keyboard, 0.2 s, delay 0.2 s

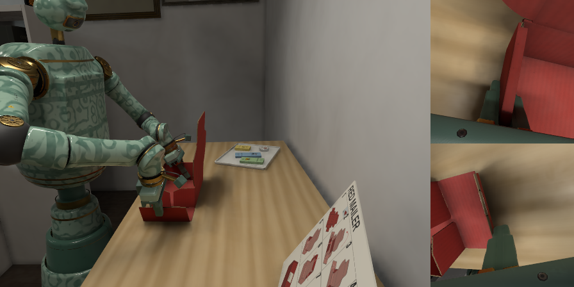R -180 428 758, 1 96 29, -6 29 -95, 0. L -132 464 1117, 48 88 -3, -7 0 -100, 9. Base. Camera 490, -1 29 96, 100 3 0

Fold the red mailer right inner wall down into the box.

R> f26 w3 k2 L> x9
